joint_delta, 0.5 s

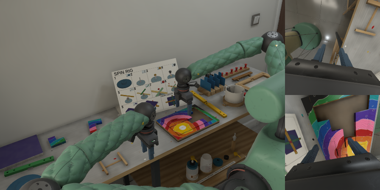R joints 125 50 -123 121 -73 75 -16, 651 -225 69, 0 0 -100, -98 20 0, 95. L joints 122 57 -107 138 -72 84 -24, 498 196 114, 0 0 -100, 98 -21 0, 45. Torso joints 472. Base. Camera -146 741 889, 66 -56 -50, -67 -73 -7

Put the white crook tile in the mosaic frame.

R448355560371544499349499 L501500501500501500500499 T499 B500500500
